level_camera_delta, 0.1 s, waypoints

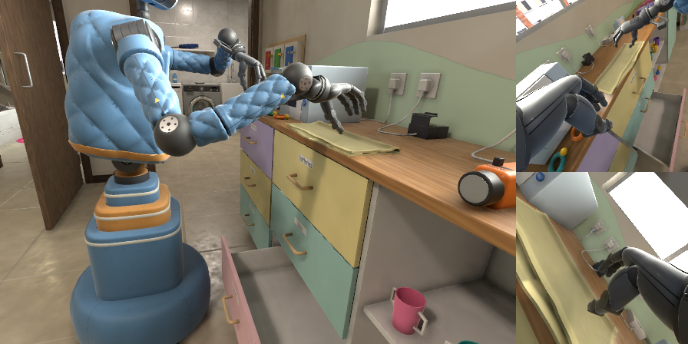R 249 111 788, 58 80 16, 56 -53 63, 63, tips 17 7 124, 27 86 125, 6 87 125, -16 87 121. L -26 44 1130, 4 98 -17, -93 10 36, 27, tips 17 -25 124, 25 -69 125, 6 -69 124, -14 -68 121. Camera 1021, 1 33 95, 100 -3 0

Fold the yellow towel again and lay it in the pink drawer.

R497503517493470514499t500500500i499499500m500500500r500500500 L469500578495510508501t499501500i500499500m500500500r500499500
